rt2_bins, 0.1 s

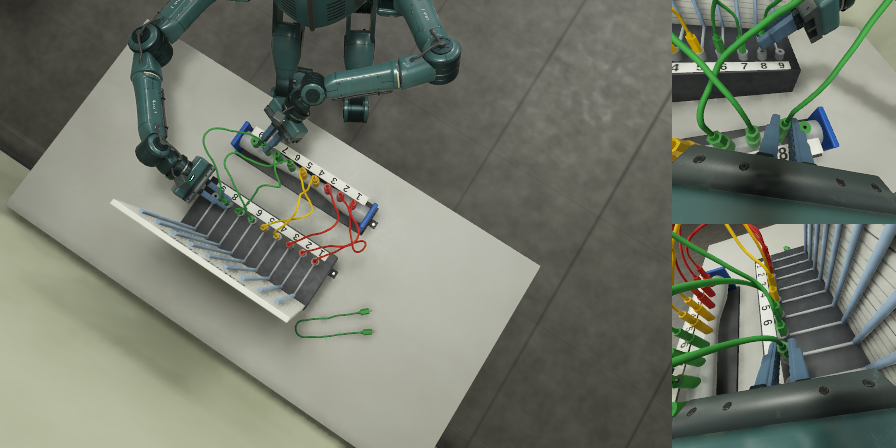R 680 -166 129, 38 69 -61, 88 -48 0, 13. L 517 -80 129, 52 -59 -62, -75 -66 0, 13. Base. Camera 845 150 1187, -13 -2 -99, -11 99 0

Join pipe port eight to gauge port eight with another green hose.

0 128 128 124 127 129 128 255 128 128 124 129 128 128 255 128 128 128
